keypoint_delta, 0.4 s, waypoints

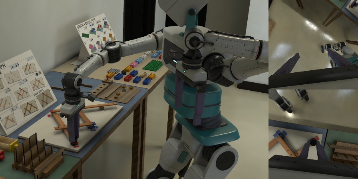R -226 892 1571, 0 100 0, -36 0 -93, 28. L 202 622 1287, 0 100 0, -35 0 94, 128. Base. Camera 942, 1 39 92, 100 -4 0

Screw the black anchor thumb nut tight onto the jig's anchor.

R500500500495500471505500529 L500500500 B500500500
